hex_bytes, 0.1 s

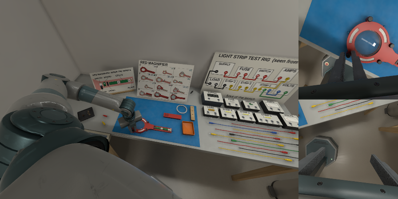R 573 324 20, 0 100 0, 84 0 -55, 128. L -110 725 341, 0 100 0, 89 0 46, 18. Base. Head 33 50. Camera 755, 0 77 64, 100 0 0

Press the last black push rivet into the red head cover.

800800800800800800000800800800800800800CCB800800800800800
